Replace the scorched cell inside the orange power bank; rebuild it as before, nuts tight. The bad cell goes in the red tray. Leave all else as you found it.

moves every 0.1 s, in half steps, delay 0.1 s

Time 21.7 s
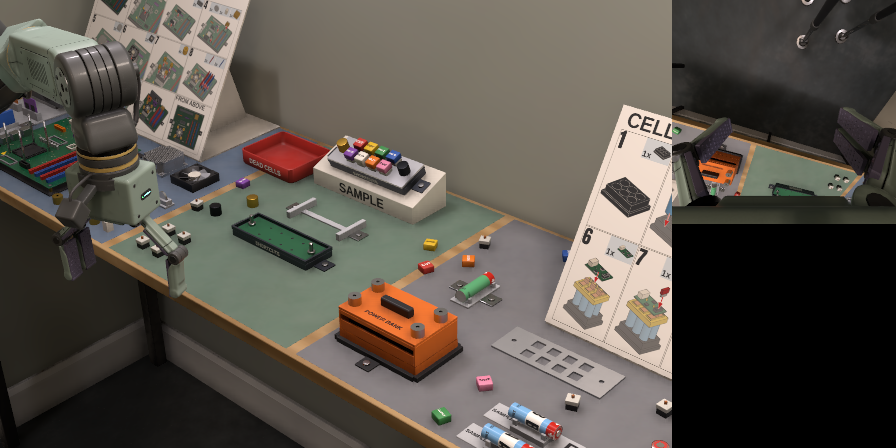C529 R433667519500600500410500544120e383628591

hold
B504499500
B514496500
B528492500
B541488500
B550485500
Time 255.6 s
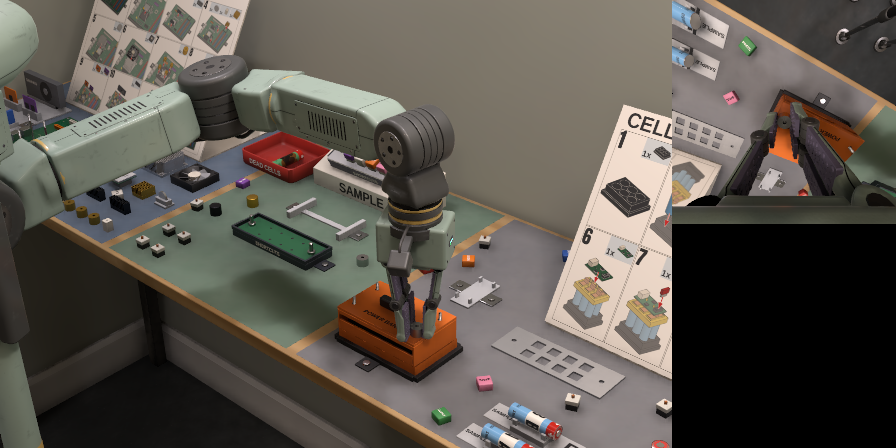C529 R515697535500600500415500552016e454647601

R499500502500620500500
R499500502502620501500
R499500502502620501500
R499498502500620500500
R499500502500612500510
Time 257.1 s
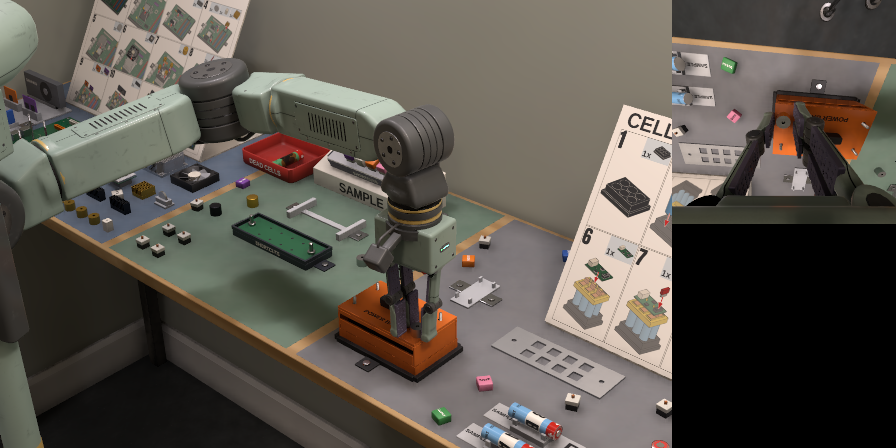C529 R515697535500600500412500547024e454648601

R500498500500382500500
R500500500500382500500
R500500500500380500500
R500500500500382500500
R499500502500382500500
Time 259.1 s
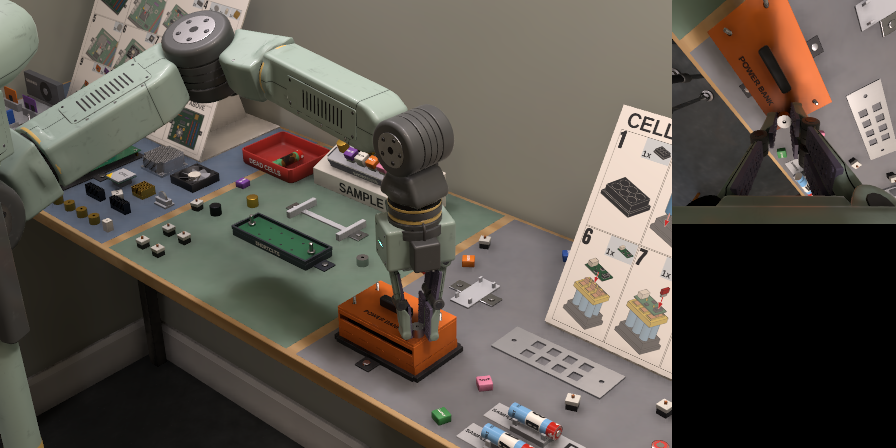C529 R515697535500600500599500511016e451632599

R499500502500616500500
R499500502500622500500
R499500502500620500500
R499500502500618500500
R499500502500620500500
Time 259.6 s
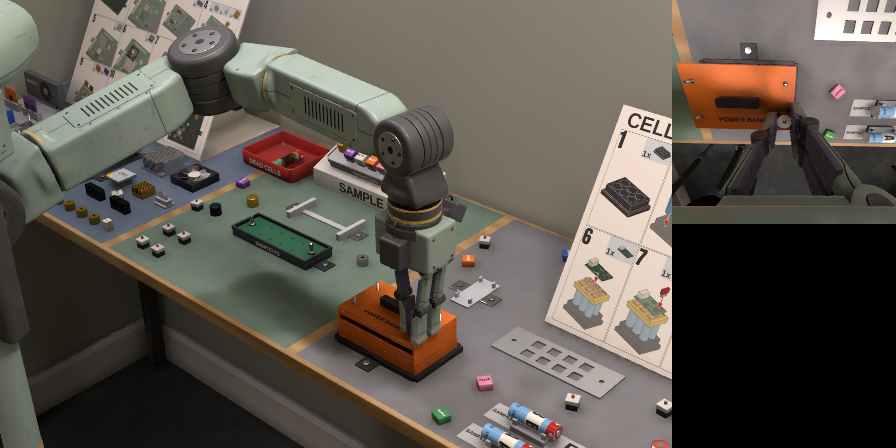C529 R515697535500600500554500416015e452638600

R500500500500618500500
R500500500500620500500
R500500500500618500500e506524500
R500500500500620500500
R500500500500618500500
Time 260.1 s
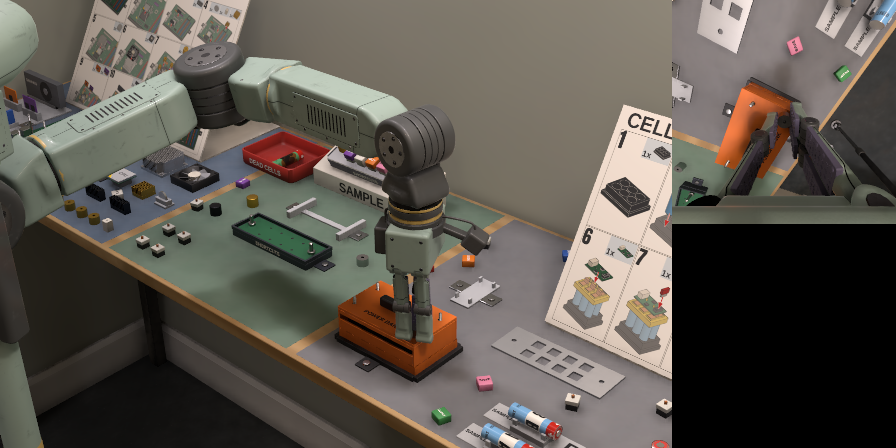C529 R515697535500600500448500414015e453643601

R500498500500620500500
R500498500500622500500
R500500500500618500500
R498500499500620500500
R498500499500620500500
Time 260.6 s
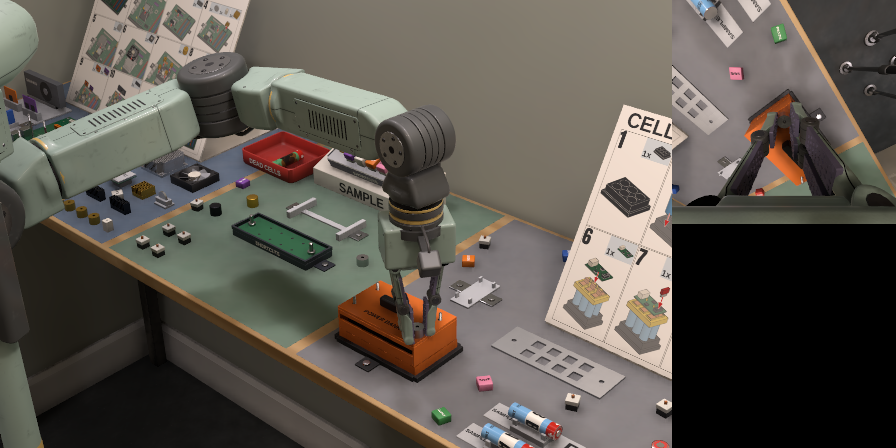C529 R515697535500600500401500511015e454646601

R498500499500618500500
R498500499500618500500
R498500499500618500500
R498500499500622500500
R498500499500618500500e503512499
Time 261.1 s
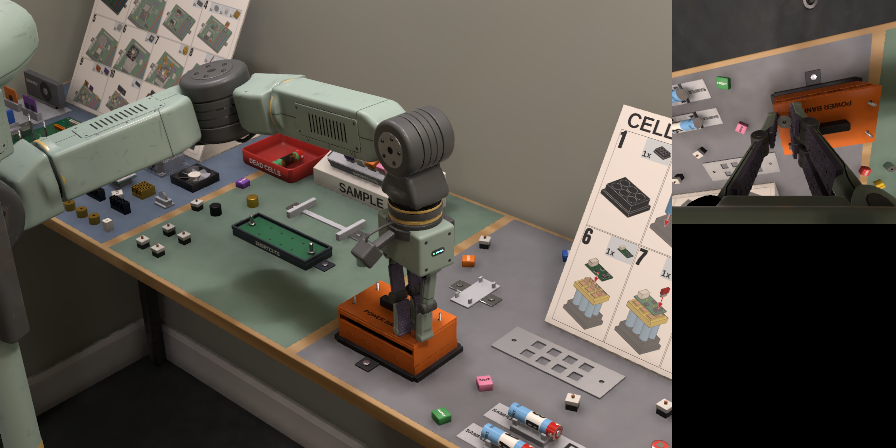C529 R515697535500600500465500594016e454649601

R499500502500602500500
R499500502502582501500
R497500501502564501500
R500500500500550500500
R500500500500530500500
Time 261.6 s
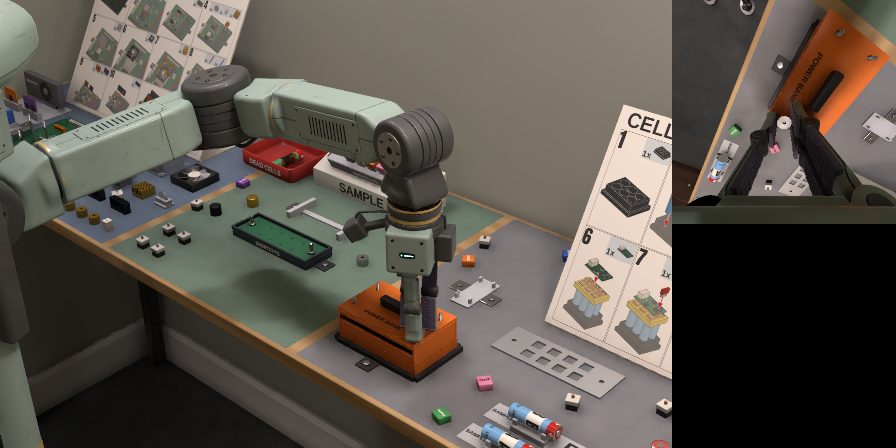C529 R515697535500600500535500593017e454650601

hold
hold
R500498500500520500500
R500498500500536500500
R500500500500526500500
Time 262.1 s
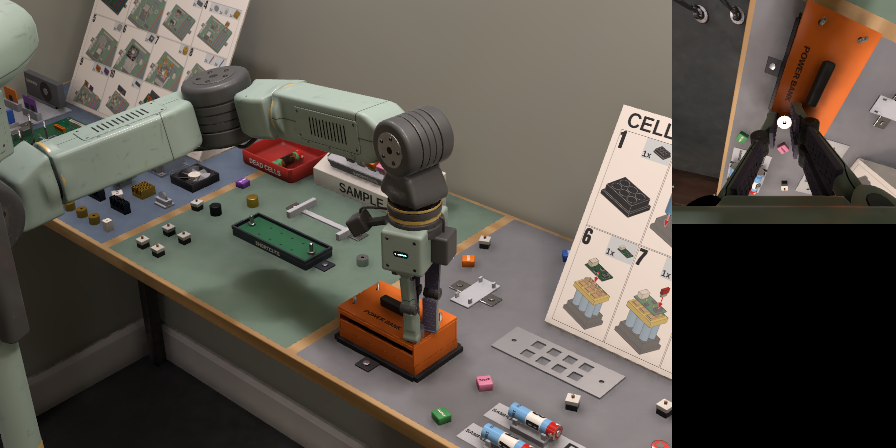C529 R515697535500600500551500586016e454650601

R500500500500510500500
hold
hold
R500500500500500500511
hold
hold
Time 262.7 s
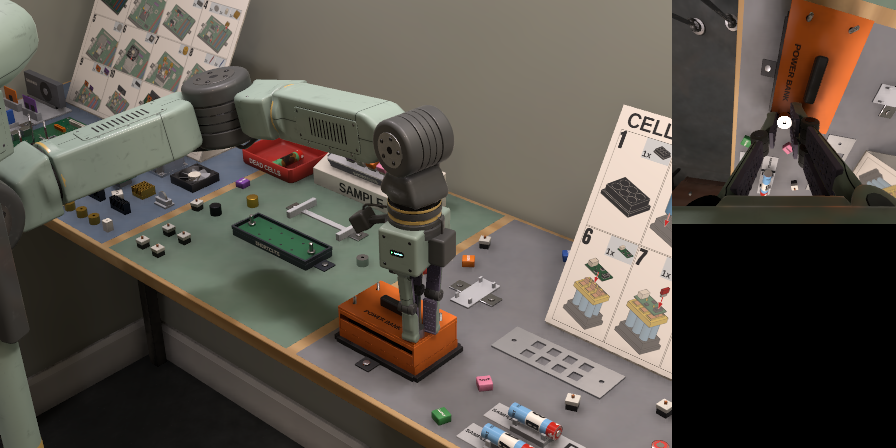C529 R515697535500600500555500583017e454650601

hold
hold
hold
R500488500
R500468500
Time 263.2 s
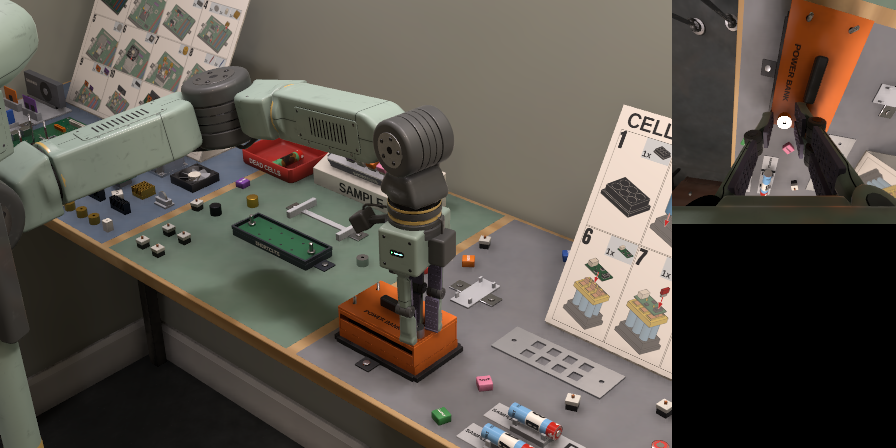C529 R515697535500600500555500583027e454650601

R497462512500478500500
R492472531500440500500e481468520
R485484559500412500500e465462540
R481496581500404500500e453472553
R480502593499402502500
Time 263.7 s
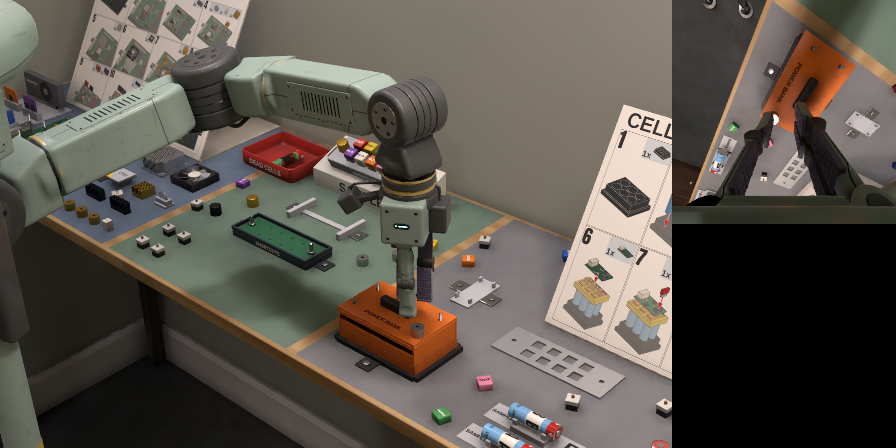C529 R513689545500600500510500600027e447642608

R480502595499404502500
R476502598500402500500
R475504600500400500500
R476512598500402500500
R480524593500404500500
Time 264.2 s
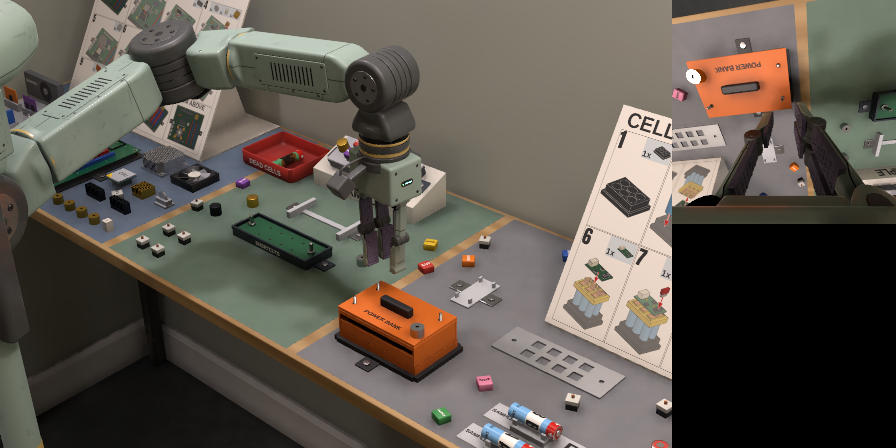C529 R507690571500600500426500568027e431640623

R479532591502402501500
R481536587499402502500
R482532577500402500500
R485528565500402500500
R488520547502412501500
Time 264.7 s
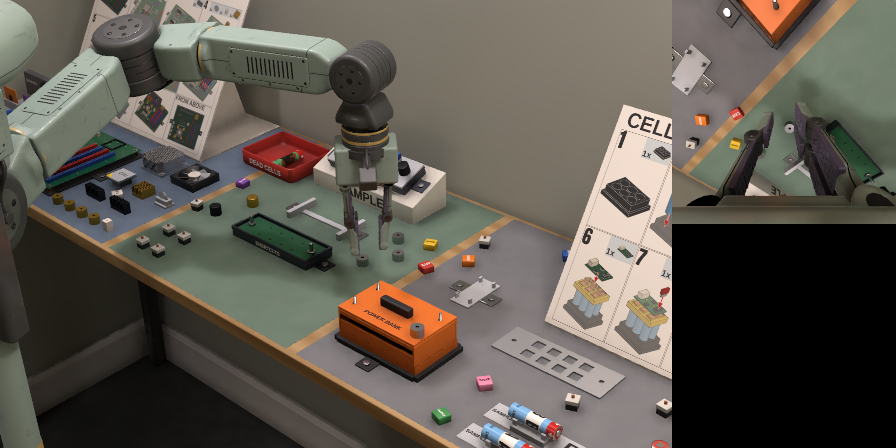C529 R501699594500600500402500482027e418641631

R493514534502426501500
R495508517500452500500
R498504506500478500500
hold
hold
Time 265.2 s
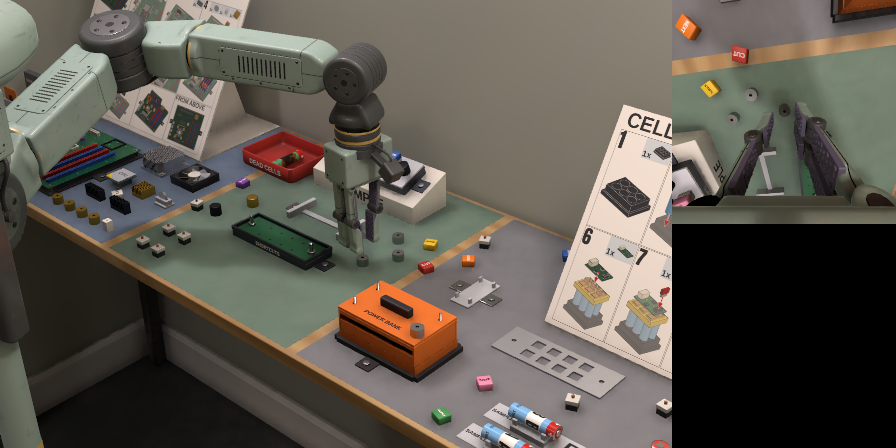C529 R500702600500600500421500439027e415640632

hold
R500508500
R500518500
R500528500
R500532500
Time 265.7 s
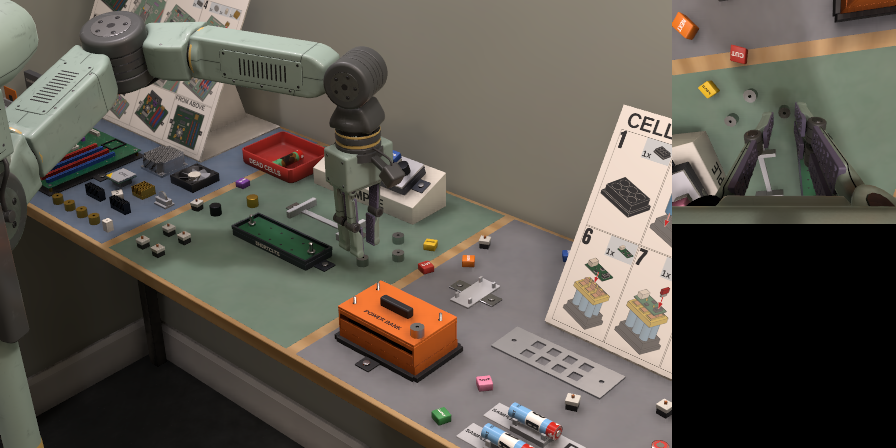C529 R500704600500600500421500439027e416642632

R500528500
R500520500
R500510500
hold
hold
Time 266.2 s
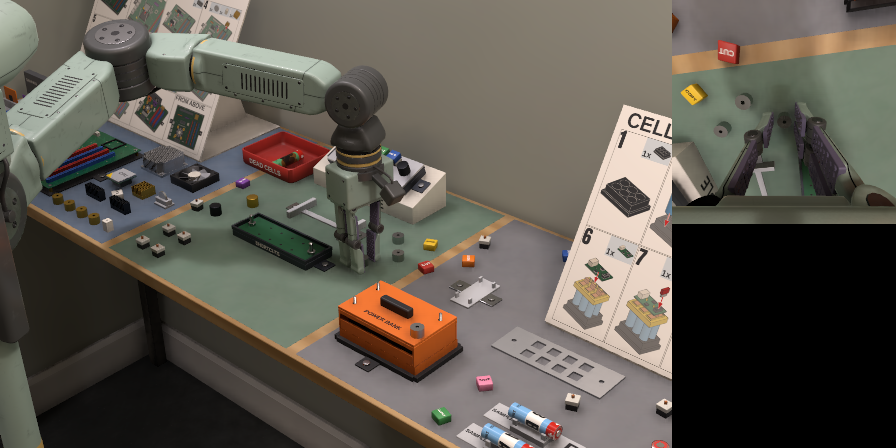C529 R500710600500600500421500439027e416644633

R500500500500500500481
hold
hold
hold
hold
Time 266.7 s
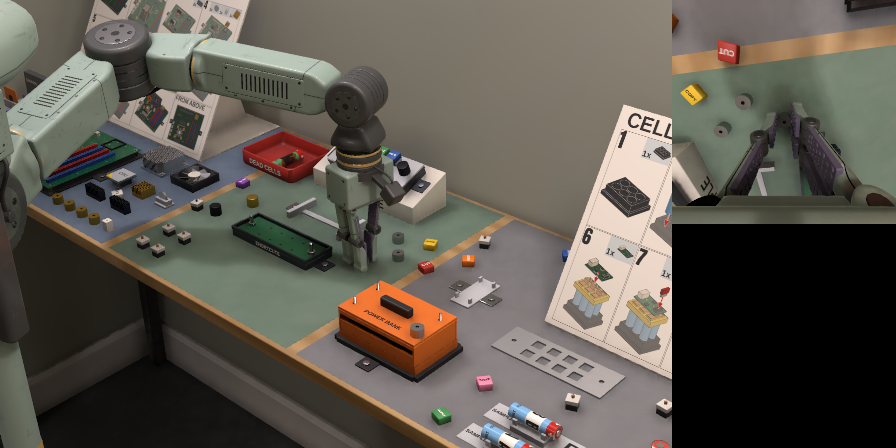C529 R500710600500600500421500439016e416644633

hold
hold
hold
R500486500
R501470498500494500500
R505460487500458500500
